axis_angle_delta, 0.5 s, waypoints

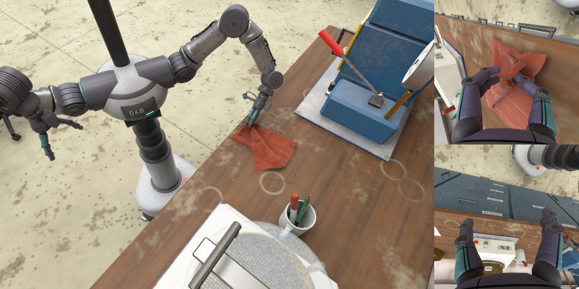R 240 -200 224, 13 13 -98, -71 71 0, 83, tips 0 -50 96, 8 49 97, -8 49 97. L 268 339 33, 37 -61 -70, -36 60 -71, 17, tips 0 14 96, 8 -13 96, -8 -14 97. Camera 709 -7 738, -49 24 -84, 43 90 1

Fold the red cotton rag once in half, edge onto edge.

right position: 0.0 0.0 0.0
left position: 1.5 0.3 3.8; rotation: 0.91 0.36 -0.19 14.0; gripper: 2.4; thumb: 0.0 0.4 0.0; index: 0.0 -0.4 0.0; middle: 0.0 -0.4 0.0
